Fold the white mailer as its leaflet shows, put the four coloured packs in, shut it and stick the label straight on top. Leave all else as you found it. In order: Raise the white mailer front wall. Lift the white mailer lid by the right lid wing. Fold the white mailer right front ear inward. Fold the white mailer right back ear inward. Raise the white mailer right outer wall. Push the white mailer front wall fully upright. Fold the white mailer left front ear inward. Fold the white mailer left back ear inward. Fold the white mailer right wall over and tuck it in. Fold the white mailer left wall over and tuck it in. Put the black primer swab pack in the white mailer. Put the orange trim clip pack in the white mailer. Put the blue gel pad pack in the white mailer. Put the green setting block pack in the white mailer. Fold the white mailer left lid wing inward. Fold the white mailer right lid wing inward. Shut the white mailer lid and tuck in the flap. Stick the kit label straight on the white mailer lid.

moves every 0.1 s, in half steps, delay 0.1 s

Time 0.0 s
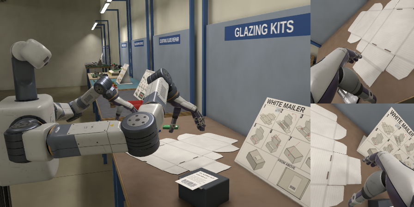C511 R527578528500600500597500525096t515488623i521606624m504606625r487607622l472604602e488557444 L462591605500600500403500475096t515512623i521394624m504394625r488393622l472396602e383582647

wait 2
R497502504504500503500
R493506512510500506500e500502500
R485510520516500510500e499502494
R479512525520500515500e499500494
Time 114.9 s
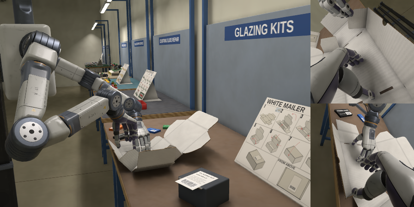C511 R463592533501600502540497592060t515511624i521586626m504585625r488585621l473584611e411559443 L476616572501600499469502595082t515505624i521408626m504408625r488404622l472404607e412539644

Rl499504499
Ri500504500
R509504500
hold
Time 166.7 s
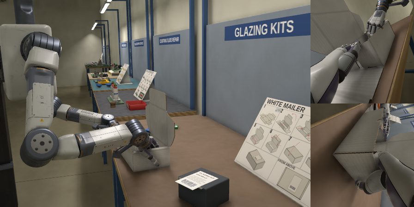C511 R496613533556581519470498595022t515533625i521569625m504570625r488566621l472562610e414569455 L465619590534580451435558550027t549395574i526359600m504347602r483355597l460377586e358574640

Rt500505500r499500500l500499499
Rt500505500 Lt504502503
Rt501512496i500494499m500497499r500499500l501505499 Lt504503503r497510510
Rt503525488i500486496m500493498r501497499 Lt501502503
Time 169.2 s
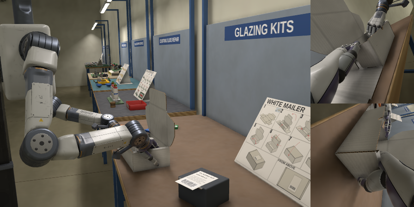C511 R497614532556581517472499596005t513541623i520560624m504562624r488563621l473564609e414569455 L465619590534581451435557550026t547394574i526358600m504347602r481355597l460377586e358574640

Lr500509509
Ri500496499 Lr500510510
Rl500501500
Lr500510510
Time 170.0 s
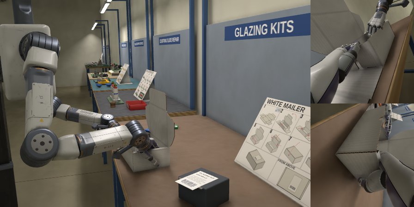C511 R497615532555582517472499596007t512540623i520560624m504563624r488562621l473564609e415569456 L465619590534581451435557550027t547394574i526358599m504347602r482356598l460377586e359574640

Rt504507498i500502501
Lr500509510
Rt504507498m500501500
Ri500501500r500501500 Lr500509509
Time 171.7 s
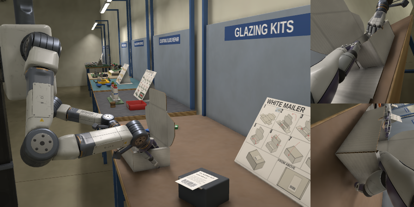C511 R497614532555581518471499596027t515526624i521568625m504568625r488568622l473570609e414569455 L465619591534580451435558550027t549394574i527358599m504347602r483355598l460377586e358574640

R506530493i500499500
R505534491
R505536491 Lr498508509
Lr498508509
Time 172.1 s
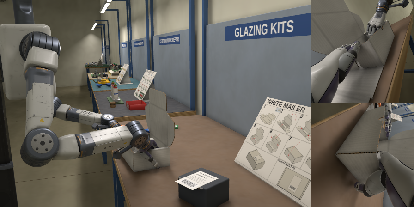C511 R497615532555582517472498596027t515526625i521568625m503568625r488568622l473570609e414569456 L465619591534580451435558550027t548394574i527358599m504347602r482354596l460377586e358574640

R505532491i501499500m501499500
R506526493i501498500 Lr498509510
R506518493 Lr498510510
R506510493
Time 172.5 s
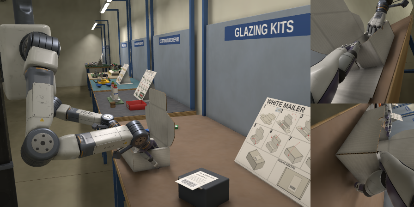C511 R497615532554582517472499596027t515526625i521568626m504568626r488568622l473570609e415569456 L465619591534580451435558550027t548394574i527358599m504347602r482353595l460377586e358574640

R506508493
R506508493m500498499 Lr498511510
hold
Ri499498499 Lr498510510
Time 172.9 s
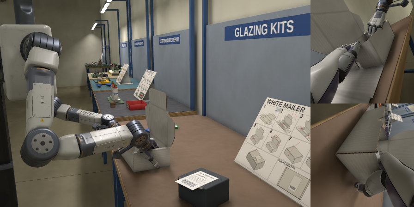C511 R497615532555582517471499596027t515526625i522568626m504568626r488568622l473570609e414569455 L465619590534580451435558550027t549394574i527358599m504347602r482355597l460377586e358574640

Lr498511510
hold
Lt502502503
R508506498504498498500 Lr498510510
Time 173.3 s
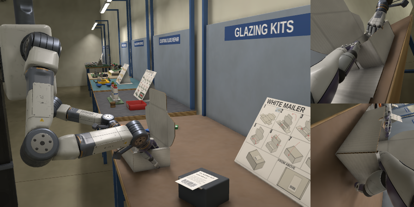C511 R497615532555581518471499596026t515526625i521567625m504567625r488568622l473570609e414569455 L465619591534580451436558550027t549394574i527358599m504347602r483357598l460377586e358574640

R512502503506498499500 Li500499498
R518498505509498500500m499499500
R521492508510498502500i500499500 Li500498497
R517494508507498501500 Lt502503502i500497497r498510510
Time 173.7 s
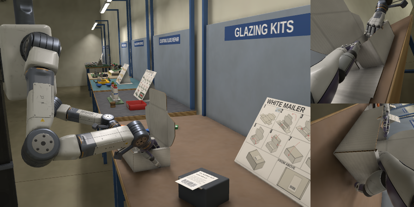C511 R498614532555581520471496596026t515526625i521567625m504567625r488568622l473570609e415569455 L465619590534580451436558550026t549394574i526359600m504347602r483356598l460377586e358574640

R509498505 Lt503503502
Li501497497r497509510
Lt502502503i501498497
Rt500505500i500501500m501495500r500495500l500495500 Lt504502503r497509509
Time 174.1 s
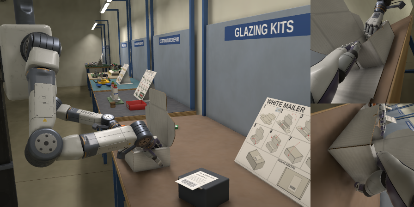C511 R500613533554581523470493595026t515526625i521567625m503567625r488568622l473570609e417569456 L465619590534580451436558550028t549395574i527356597m504347602r483355598l460377586e358574640

Lt503502503r497510510
Rt500505500m501500500r500495500l500495500 Lt501502503i500499498
Rt500505500m500502500r500499500l500495500 Lt501502502i500499498
Rt500505500l500495500 Li500499498
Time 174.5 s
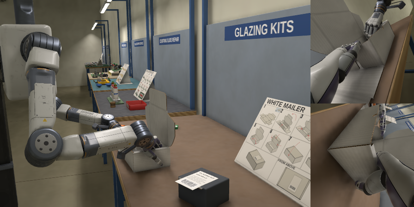C511 R500613534554581523470493595020t515531625i521568625m504564626r488564622l473565609e417569456 L465619590534580451436558550027t549394574i527357598m504347602r483355597l460377586e358574640

Rt500505500l500495500
Rt500505500l500501500
Rt500503500l500501500
Rt501513495i500493499m500496499r500497499l500502500
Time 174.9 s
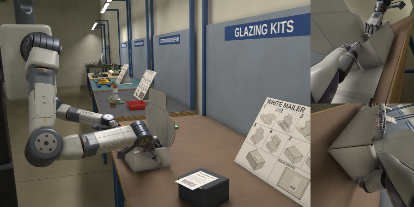C511 R500613534555581523470493595017t515535625i521568625m504566626r488564622l473562610e417569456 L465619590534580451436558550027t548395574i527359600m504347602r483355597l460377586e358574640

Rt503527487i499486496m500492497r500495498 Lt503502503
Rt505536480i499481494m500489496r500494498l500499500 Lt502501503
Rt505532482l500498499 Lt502502502
Rt505532482i500487495m500492497l500496499 Lr496509509
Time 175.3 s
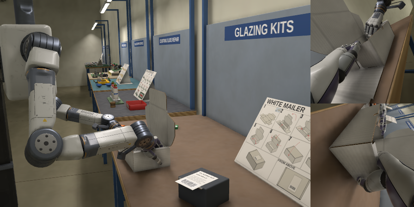C511 R500613533555581523470493595005t515542623i520560624m504562624r487563621l473564610e417569456 L465619590534580451436558550026t549394574i527359600m504347602r483355597l460377586e358574640

Rr501495498 Lt501502502
Rm501493497l500498500 Lt503502503
Rl501497500
Rr500496499 Lt502502503r497510510
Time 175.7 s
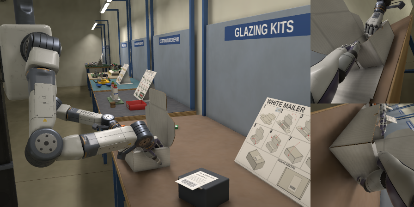C511 R500613533555581523470494595004t515541623i521559624m504561624r488562621l472563609e417569456 L465619590534580451436558550026t549394574i527359600m504347602r482355597l460377586e358574640

hold
Lt502503503
hold
Lt504503502
R500504504504500498500
R498514505506500495500 Lt503502503
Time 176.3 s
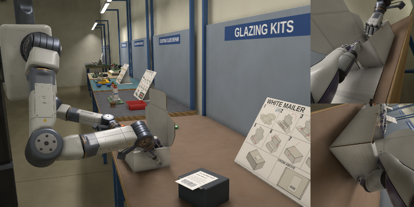C511 R500613533555580523470494595004t515542623i521559624m504561624r487562621l473563610e417569456 L465619590534580451436558550027t549394574i527359600m504347602r482355597l460377586e358574640

R498522505509500491500
R498530505508500489500 Lt502502503
R499534503513500494500m500493497l500497499
R500534500523498502500 Lt503503502
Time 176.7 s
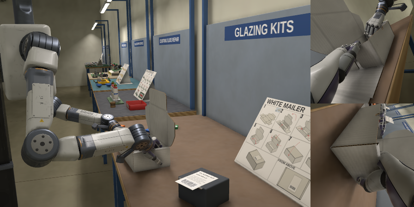C511 R500613533559577525471491595004t515541623i521559623m505561624r487562621l473564610e415570456 L465619590534580451435558550026t549394575i527359600m504347602r481355597l460377586e358574640

R500536500529496504500
R502536499528496502500
R503538496524496504500r500495499 Lt503502502
R503538496
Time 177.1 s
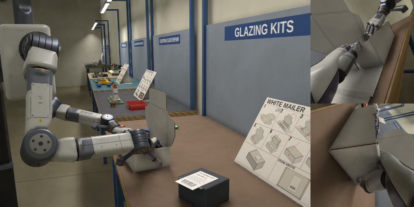C511 R500613534557576533472480594005t515538624i521556622m504559623r488562621l473565610e414570456 L465619591534580451435558550027t548394574i527359600m504347602r481355597l460377586e358574640

Lt502501503r499509509
Rr501495498
Rr501494498
Lt501502503
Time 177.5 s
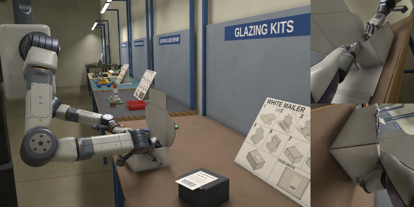C511 R500613534557575533471481594005t515538624i521556622m504559623r488561622l473564609e414570456 L464619591534580451436558550026t549394575i527359600m504347602r481355598l460377586e358574640

Rr500495498 Lt502503502
Rt504533483i499494497m500496498 Lr499509509
Rt503530486i499495498m500497499l499497499 Lt504503502
Rt503528487i500496498m500498499r500496499 Lt506503502r500509509
Rt503527488i500497499
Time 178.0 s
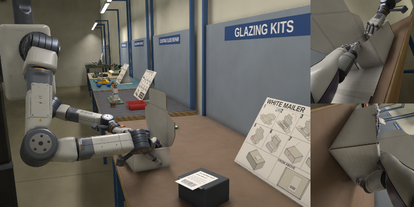C511 R500613534557575533471481594005t515537624i520556622m504559623r488561622l473564609e414570456 L464619591534580451435558550026t549394574i527359600m504347602r482355598l460377586e358574640

Rt503526489l500498500
Rt503525489i500498499m500498499 Lt504502502
Rt503525490
Lt503502502r498508509
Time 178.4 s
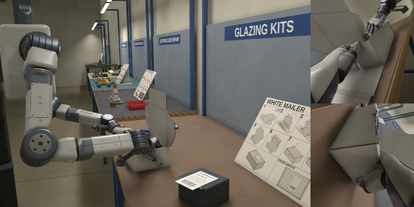C511 R500613534557575533472480594006t515537624i521556622m504559623r487561622l473565610e414570456 L465619591534580451435558550027t550394574i527359600m504347602r483356598l460377586e358574640

Rt503524490m500499499
Lt504503502
Lt504503502r498508509
hold
Rt502519493i500501500m500500501r500496499 Lt503502502r498508509
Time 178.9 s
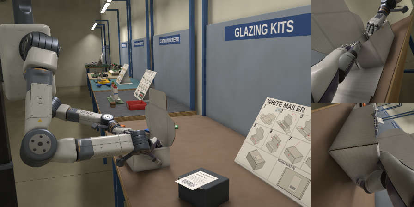C511 R500613534556575534473478594006t515537624i521556622m504559623r487562622l473565610e413570456 L465619591534580451435558550027t549395574i527359600m504347602r483353596l460377586e358574640

R502542495t502516495i500503501m500501501r500497499l499498499
Rt502513496i500504501 Lt502502503r498509510
Rt502511497i500504502m500502500 Lr498510510
Rt502510497i500504501l499499500 Lt501502503
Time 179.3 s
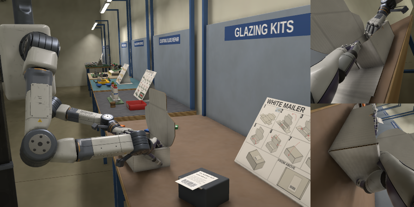C511 R500613534556575534473478594009t514536624i521559623m504560624r487561622l473565609e413570457 L464619591534580451435558550027t549394574i527359600m504347602r483353595l460377586e358574640

Rr500498499
Rt502509498 Lr498510509
R504540494 Lr498510509
Rt502509498i500501501m500501501l500499500 Lt501501502
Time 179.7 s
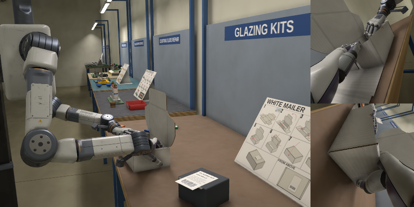C511 R500613534555576535473476593013t513534624i521562624m504562624r487562622l473566609e413570457 L464619591534580451435558550027t549394574i527359600m504347602r483356598l460377586e358574640

Rr501499500 Lr498511510
Rt503509498 Lt500501502
R502534495505494497500t504519494i500495498m500497499r501497499 Lr498510510
R503528496503494496500t506530487i499489496m500494497r500496498l500498500 Lt501502502
